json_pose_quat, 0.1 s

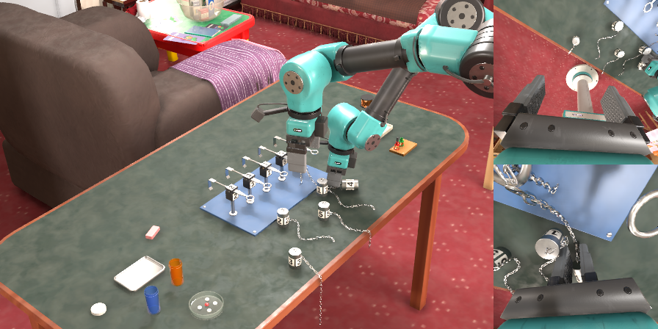R 691 -106 33, 15 2 -99, 16 -99 0, 16. L 676 236 323, 0 0 -100, 0 -100 0, 94. Camera 305 1493 1140, 32 -78 -54, -94 -35 -4
{"right": {"position": [0.691, -0.106, 0.033], "rotation": [0.004, -0.994, -0.082, -0.075], "gripper": 0.016}, "left": {"position": [0.676, 0.236, 0.323], "rotation": [0.000, -1.000, 0.000, -0.001], "gripper": 0.094}}

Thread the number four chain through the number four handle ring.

{"right": {"position": [0.692, -0.105, 0.021], "rotation": [0.004, -0.994, -0.081, -0.075]}}
